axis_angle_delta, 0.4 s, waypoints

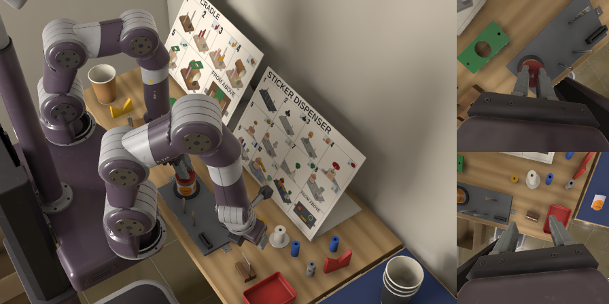R 314 -263 197, 30 15 -94, 43 -90 -1, 64. L 317 71 95, 18 -23 -96, -78 -63 0, 20. Base. Camera -166 -949 1504, 34 55 -76, 85 -53 -1

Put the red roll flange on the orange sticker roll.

right position: 0.0 0.0 0.0
left position: 0.0 0.0 -0.8; rotation: 0.84 0.27 -0.47 0.1; gripper: 0.0
base: 0.0 0.0 0.0
